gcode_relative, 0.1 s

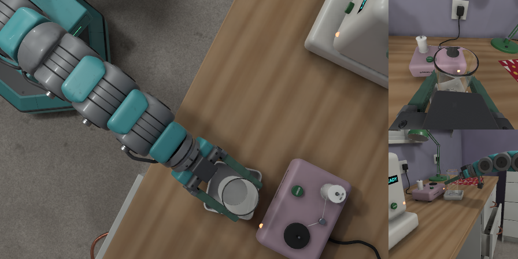R 808 33 852, 91 4 -42, 4 -100 0, 61. Camera 698 30 1608, -5 6 -100, 77 63 0

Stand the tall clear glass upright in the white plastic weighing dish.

G91 G1 X0.0 Y0.0 Z0.0 A0.0 B0.0 C0.0 S80.0
